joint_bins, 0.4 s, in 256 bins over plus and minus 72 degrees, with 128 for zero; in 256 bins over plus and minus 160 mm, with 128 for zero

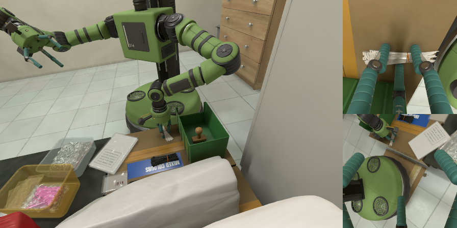R joints 80 38 -51 84 -60 90 -44, 492 -75 655, -13 76 -63, 99 14 -4, 102. L joints 63 69 -98 126 -118 70 57, 330 266 283, 0 0 -100, -10 -99 0, 36. Torso joints 226. Camera 740 648 834, -62 -48 -62, -55 83 -10

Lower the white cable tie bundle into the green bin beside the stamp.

128 128 128 128 128 128 128 255 142 137 137 144 126 140 107 0 128
